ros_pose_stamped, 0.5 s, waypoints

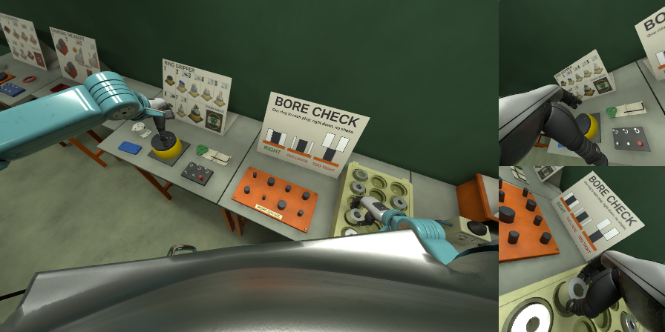R 239 -429 966, 0 0 -100, 100 -6 0, 42, tips 15 18 124, 21 75 125, 4 75 125. L 509 205 1208, 0 0 -100, -100 0 0, 96, tips 15 12 123, 21 -106 124, 4 -106 125. Base. Camera 82 -8 1622, 53 -6 -85, -11 -99 0
right_pose: {position: {x: 0.2387, y: -0.4286, z: 0.9662}, orientation: {x: 0.728, y: 0.686, z: -0.001, w: 0.000}}
right_gripper: {position: 0.0420}
right_thumb: {thumb_x: 0.0152, thumb_y: 0.0177, thumb_z: 0.1243}
right_index: {index_x: 0.0209, index_y: 0.0747, index_z: 0.1253}
right_middle: {middle_x: 0.0039, middle_y: 0.0746, middle_z: 0.1253}
left_pose: {position: {x: 0.5086, y: 0.2049, z: 1.2083}, orientation: {x: -0.707, y: 0.707, z: 0.000, w: 0.000}}
left_gripper: {position: 0.0960}
left_thumb: {thumb_x: 0.0152, thumb_y: 0.0120, thumb_z: 0.1231}
left_index: {index_x: 0.0212, index_y: -0.1057, index_z: 0.1242}
left_middle: {middle_x: 0.0041, middle_y: -0.1062, middle_z: 0.1253}
base: {forward: 0.0000, left: 0.0000, turn_left: 0.000}

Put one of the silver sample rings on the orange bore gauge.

right_pose: {position: {x: 0.3027, y: -0.3443, z: 0.9894}, orientation: {x: 0.643, y: 0.766, z: 0.002, w: -0.002}}
right_gripper: {position: 0.0271}
right_thumb: {thumb_x: 0.0191, thumb_y: 0.0573, thumb_z: 0.1102}
right_index: {index_x: 0.0200, index_y: 0.0478, index_z: 0.1173}
right_middle: {middle_x: 0.0047, middle_y: 0.0597, middle_z: 0.1209}
left_pose: {position: {x: 0.5088, y: 0.2051, z: 1.2081}, orientation: {x: -0.707, y: 0.707, z: 0.000, w: 0.000}}
base: {forward: -0.0001, left: -0.0002, turn_left: 0.000}
